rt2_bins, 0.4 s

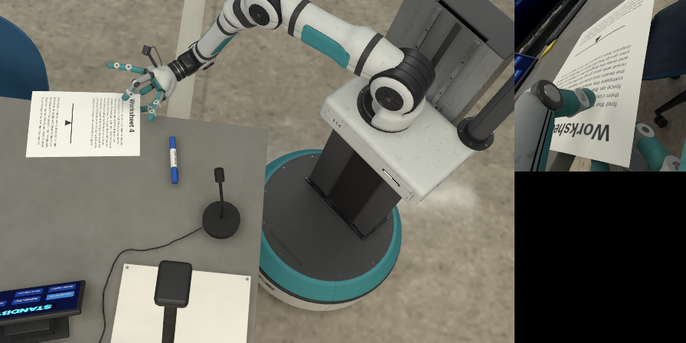R 437 -546 -2, 98 -8 -17, -16 12 -98, 26, tips 0 -21 147, 113 -36 129, 13 17 147, -13 17 147, -113 -36 129. Camera 902 262 1444, -38 -25 -89, -75 65 13

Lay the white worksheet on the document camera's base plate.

0 128 128 130 128 128 128 239 128 133 128 128 128 128 125 125 128 131 124 128 128 128 128
